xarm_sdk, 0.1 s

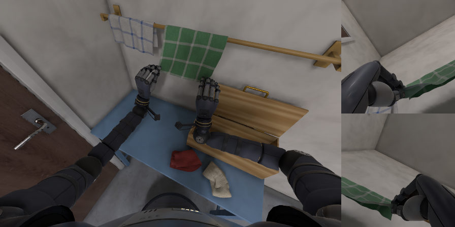R 517 -125 414, 88 -16 45, -41 21 89, 0, tips 14 40 126, 20 52 126, 3 51 126, -12 47 121, -28 49 109. L 604 52 405, 69 -56 46, 41 -22 -89, 0, tips 16 -43 125, 22 -54 127, 4 -47 126, -13 -47 122, -28 -49 109. Base. Head 0 52. Camera 125 0 720, 61 0 -79, 0 -100 0
right.set_servo_cartesian([517.0, -125.4, 413.8, 63.1, 6.8, 76.2])
right.set_gripper_position(0)
right.move_thumb(13.6, 39.7, 125.6)
right.move_index(20.5, 52.2, 126.1)
right.move_middle(2.9, 50.7, 125.8)
right.move_ring(-12.0, 46.8, 121.1)
right.move_little(-27.7, 49.0, 109.1)
left.set_servo_cartesian([604.4, 52.4, 405.4, -62.8, 4.5, -126.6])
left.set_gripper_position(0)
left.move_thumb(16.0, -43.0, 124.9)
left.move_index(22.2, -53.8, 126.7)
left.move_middle(4.1, -47.2, 126.0)
left.move_ring(-12.9, -47.2, 121.9)
left.move_little(-27.9, -49.2, 109.4)
base.move(0.0, 0.0, 0.0)
head.move(0.0, 52.1)

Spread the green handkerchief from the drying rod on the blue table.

right.set_servo_cartesian([504.2, -119.6, 410.5, 63.8, 6.4, 75.8])
right.move_thumb(16.6, 59.5, 119.0)
right.move_index(19.6, 39.8, 121.8)
right.move_middle(3.8, 45.8, 123.5)
right.move_ring(-12.0, 46.7, 121.2)
right.move_little(-27.7, 48.9, 109.1)
left.set_servo_cartesian([591.6, 60.2, 405.1, -63.5, 4.6, -127.1])
left.move_thumb(16.7, -58.9, 118.8)
left.move_index(20.5, -42.3, 122.5)
left.move_middle(4.5, -43.0, 123.9)
left.move_ring(-13.0, -47.2, 121.9)
left.move_little(-27.8, -49.1, 109.4)
